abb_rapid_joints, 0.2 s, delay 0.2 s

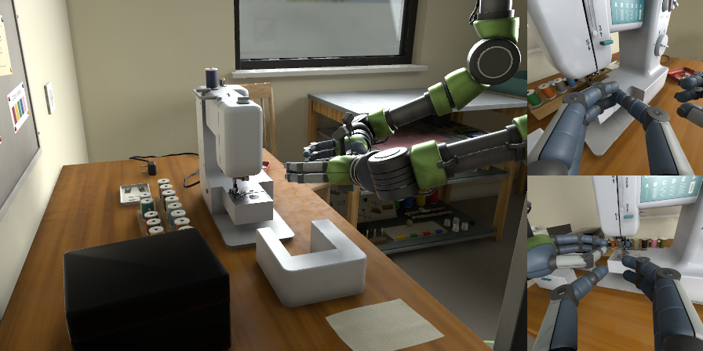R joints 30 -14 76 84 -94 -25, 451 -177 136, 90 43 -9, 43 -90 0, 20, tips 0 -19 146, 12 18 147, -12 18 147. L joints -25 -1 70 89 -50 -17, 519 -111 137, 79 -59 -17, -62 -77 -17, 0, tips 0 4 144, 12 -4 145, -12 -4 145. Torso joints 728. Base. Camera 721 726 433, -16 -93 -34, -99 17 0
T_ROB_R: MoveAbsJ [30.2,-14.1,76.5,83.9,-93.5,-24.7], vmax, fine, tool0;
T_ROB_R: g_MoveTo 19.9;
T_ROB_R: Set_thumb [0.0,-19.1,145.8];
T_ROB_R: Set_index [11.5,17.8,146.7];
T_ROB_R: Set_middle [-11.5,18.1,146.7];
T_ROB_L: MoveAbsJ [-25.4,-0.9,70.1,89.2,-50.1,-16.9], vmax, fine, tool0;
T_ROB_L: g_MoveTo 0.0;
T_ROB_L: Set_thumb [0.0,4.0,143.7];
T_ROB_L: Set_index [11.5,-3.7,145.4];
T_ROB_L: Set_middle [-11.5,-3.8,145.1];
Set_torso [728.2];
Set_base [0.0,0.0,0.0];

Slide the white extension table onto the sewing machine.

T_ROB_R: MoveAbsJ [25.6,-11.1,67.8,86.8,-89.5,-30.8], vmax, fine, tool0;
T_ROB_R: g_MoveTo 19.5;
T_ROB_R: Set_thumb [0.0,-18.7,146.0];
T_ROB_R: Set_index [11.5,17.2,146.4];
T_ROB_R: Set_middle [-11.5,18.2,146.8];
T_ROB_L: MoveAbsJ [-25.4,-0.9,70.0,89.2,-50.1,-16.9], vmax, fine, tool0;
T_ROB_L: Set_thumb [0.0,-1.3,140.9];
T_ROB_L: Set_index [11.5,-0.3,143.4];
T_ROB_L: Set_middle [-11.5,-0.2,143.6];
